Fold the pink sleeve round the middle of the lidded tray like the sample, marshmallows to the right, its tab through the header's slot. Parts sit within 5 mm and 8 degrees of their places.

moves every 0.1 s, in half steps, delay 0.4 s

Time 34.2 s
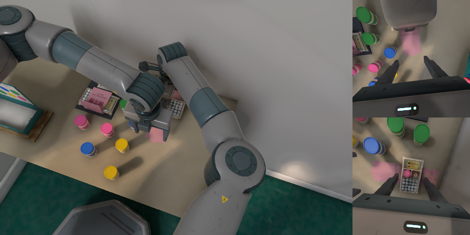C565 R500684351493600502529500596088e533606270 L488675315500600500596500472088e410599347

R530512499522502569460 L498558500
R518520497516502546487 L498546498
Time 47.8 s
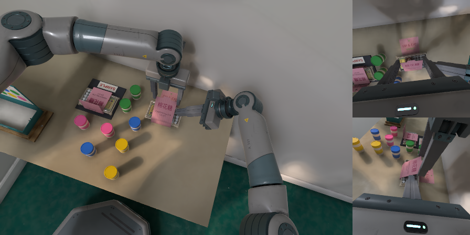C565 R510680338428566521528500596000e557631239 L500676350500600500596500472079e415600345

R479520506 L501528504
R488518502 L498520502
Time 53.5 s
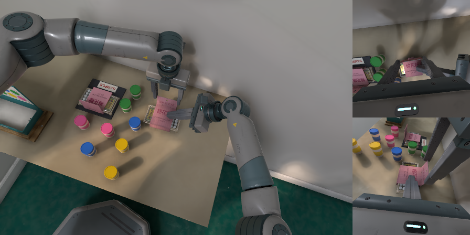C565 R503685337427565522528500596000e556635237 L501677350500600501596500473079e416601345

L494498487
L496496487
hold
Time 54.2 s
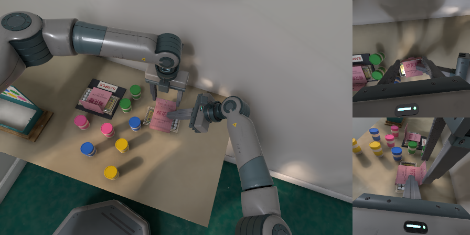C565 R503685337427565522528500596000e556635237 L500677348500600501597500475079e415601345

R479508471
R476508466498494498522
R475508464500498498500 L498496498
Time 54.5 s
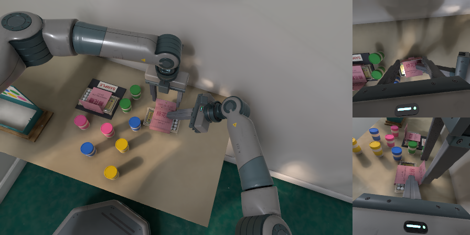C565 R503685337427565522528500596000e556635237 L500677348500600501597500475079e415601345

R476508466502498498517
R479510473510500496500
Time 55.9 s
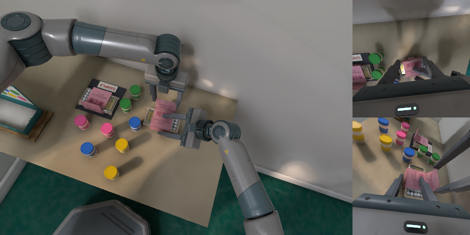C565 R496687329430563534523474594056e561642222 L500677348500600500597500475079e415601345

R498506502
R499506504
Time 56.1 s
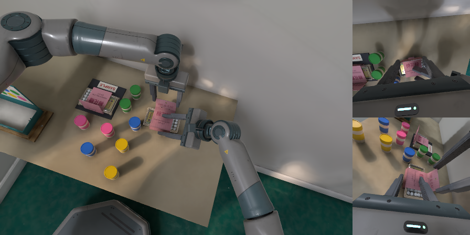C565 R496687329430563534522473594056e561642222 L500677348500600500597500475079e415601345

R499506504 L497496496
R498506502 L497494494
R498506502 L496494490
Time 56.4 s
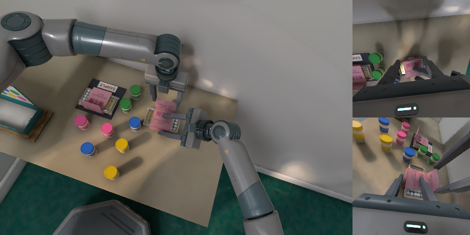C565 R496687329430563534522473594056e561642222 L500677348500600500597500475079e415601345

L496494489
R500506502 L496496489
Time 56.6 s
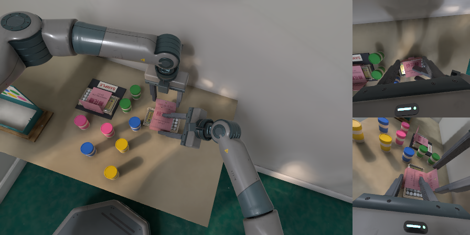C565 R496687329430563534522474594056e561642223 L500677348501600500597500475079e415601345

hold
hold
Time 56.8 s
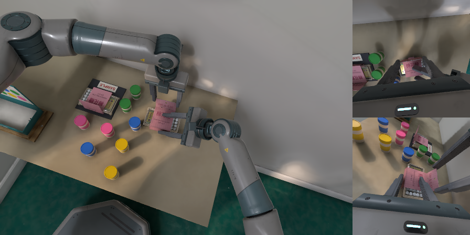C565 R496687330430563534522474594056e560642223 L500677348501600501597500475079e414601345

hold
L497496494
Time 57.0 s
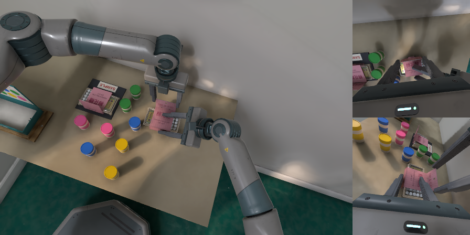C565 R496687330430563534522474594056e560642224 L500677347501600501597500475079e414601345

L496496490
L496498489
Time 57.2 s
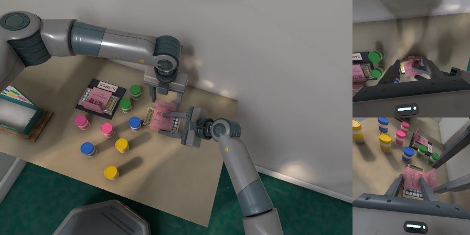C565 R497687330430563533522474594056e560642224 L499677347501600501597500475079e414601345

L496498487
L496498487
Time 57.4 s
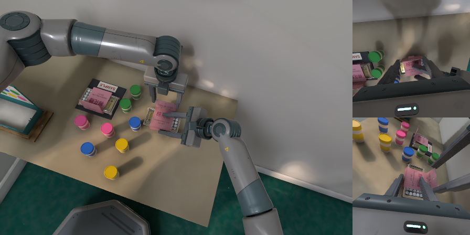C565 R497687330430563533522474594056e560642224 L499677347501600501597500475079e414601345

L496498487
L496500489
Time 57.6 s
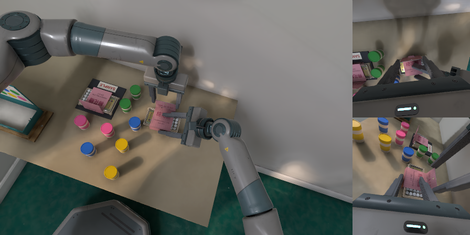C565 R497687330430563533522474594056e560642224 L499677346501600501597500475079e414601345

hold
hold
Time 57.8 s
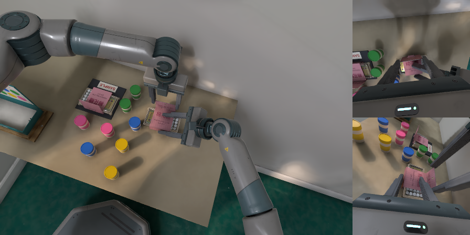C565 R497687330430563533521474594056e560642224 L499677345501600501597500475079e414601345

hold
L497502494498500500511
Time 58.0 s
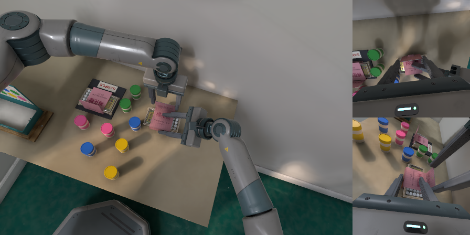C565 R497687330430563533521474594056e560642224 L499677345501600501597500475079e414601346

hold
hold
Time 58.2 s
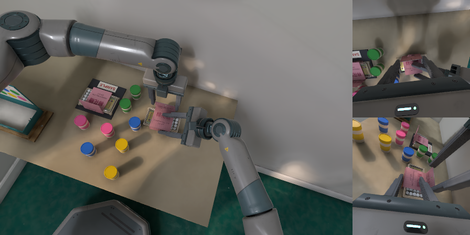C565 R497687330430563533521474594056e560642224 L499677344501600501597500475079e414601346

hold
hold
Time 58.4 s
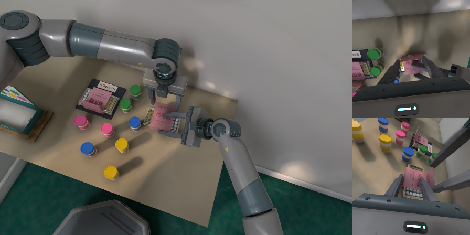C565 R497687330430563533521474594056e560642224 L499677344501600501597500475080e414601346

hold
R498506500
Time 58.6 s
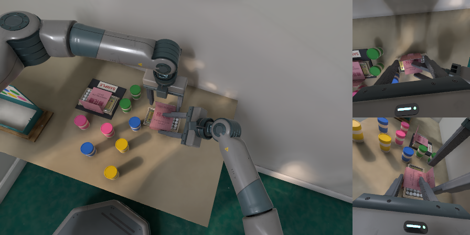C565 R497687330430563533522474594056e560642224 L499677344501600500597500475090e414601346

hold
L500500500
hold
hold
L498498500
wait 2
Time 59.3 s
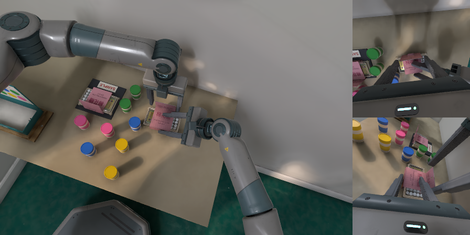C565 R497687330430563533522474594056e560642224 L499677344500600500597500475090e414602345

R498500498498502498504 L498486502
R497494496 L499474504
R501476492 L499452504
R509456484 L492436499
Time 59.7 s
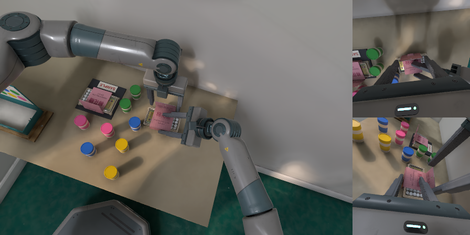C565 R497687330430563533522474594056e560642224 L499677344500600500597500475090e414602345

R526434477 L476420488
R545422470500500500530 L459414477500500502538e470450513
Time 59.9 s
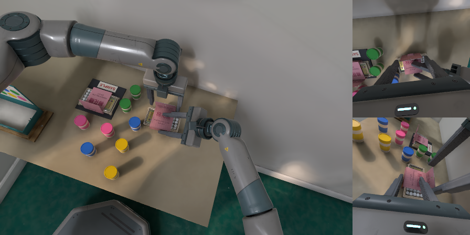C565 R497687330430563534522474594060e560642224 L499677344500600500597500475090e414601345

R557414468e522472484 L452420472e466452512
R562416469e532456472 L453434474498500502500e467460510
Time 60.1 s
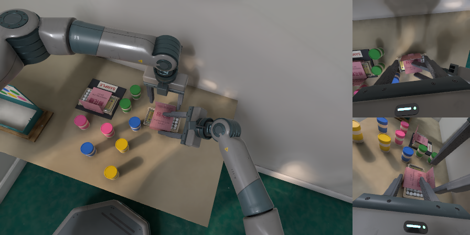C565 R497687330430564533522475594060e561641223 L499674345500600500597500475090e414600346

R554428472 L467460483
R545442478 L482482491
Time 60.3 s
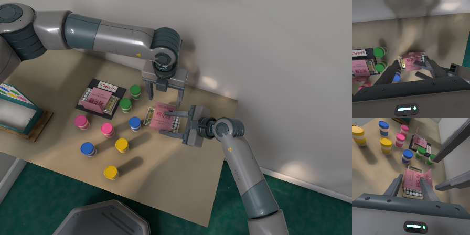C565 R498683329431564533522475594060e563639222 L498669345500600500597500475090e412596346

R526464485
hold
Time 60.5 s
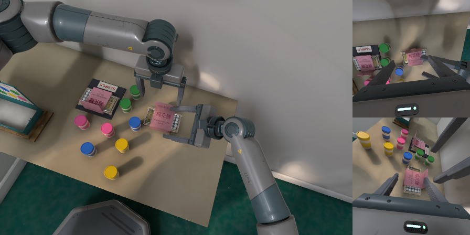C565 R502676326431564534523475594090e566635219 L495661342500600501597500475117e409591348

hold
hold
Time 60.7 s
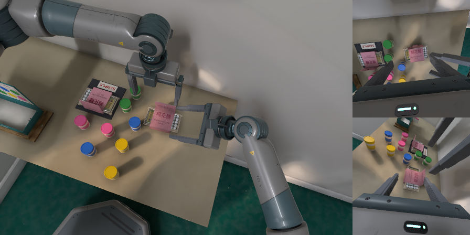C565 R509667323431564534522475594090e569631216 L490655340500600500597500475128e406588349

hold
hold
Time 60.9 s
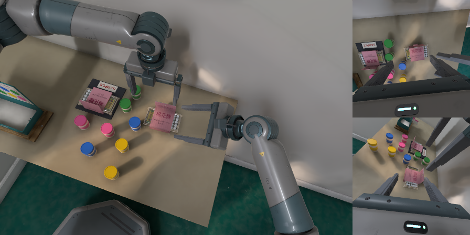C565 R512663321431564534523475594090e571629215 L490655340500600500597500475128e405588349

hold
hold
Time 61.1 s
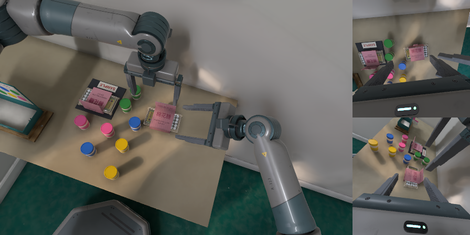C565 R513663321430564533522475594090e571629215 L490655340499600500597500475128e406588349

hold
hold
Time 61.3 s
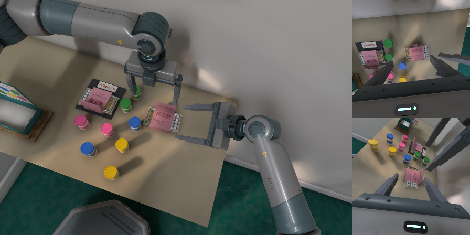C565 R513663321430564533522475594090e571629215 L490655340499600500597501475128e406588349

hold
hold
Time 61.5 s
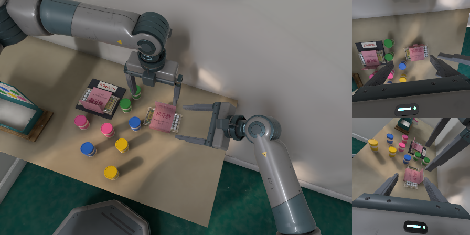C565 R513663321430564533522475594090e571629215 L490655340499600500597501475128e406588349

hold
hold
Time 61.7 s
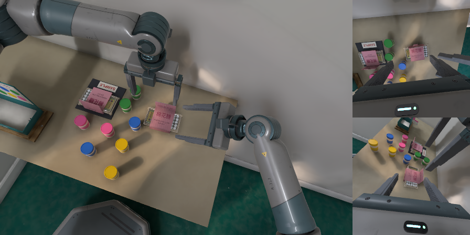C565 R513663321430564533522475594090e571629215 L490655340499600500597501475128e406588349

done
